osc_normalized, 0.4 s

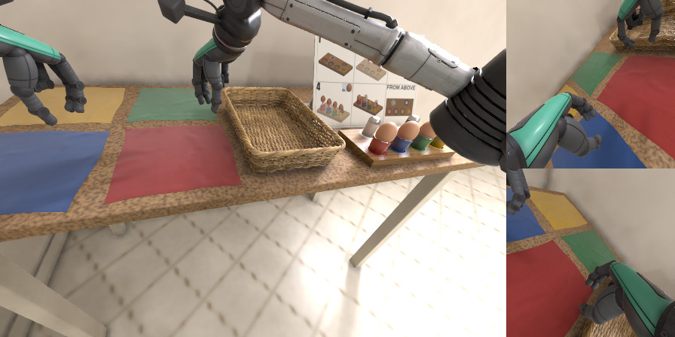R 693 -84 912, -1 -1 -100, 95 31 -2, 34, tips 15 23 124, 23 72 126, 6 71 125, -10 40 66, -21 39 60. L 655 170 917, 0 0 -100, -93 37 0, 34, tips 15 -22 124, 24 -71 125, 6 -72 126, -10 -40 66, -21 -39 59. Base. Head -18 20. Camera 252 -29 1104, 70 -29 -65, -29 -95 11

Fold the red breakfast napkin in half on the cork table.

[0.215, 0.000, -0.241, 0.001, 0.001, 0.047, 0.29, 0.000, 0.000, 0.000, 0.000, 0.000, 0.000, 0.000, 0.000, 0.000, 0.000, 0.000, 0.000, 0.000, 0.000, 0.000, 0.359, -0.257, -0.221, 0.000, 0.000, 0.000, 0.28, 0.000, 0.000, 0.000, 0.000, 0.000, 0.000, 0.000, 0.000, 0.000, 0.000, 0.000, 0.000, 0.000, 0.000, 0.000, 0.000, 0.000, 0.000, 0.000, 0.000]
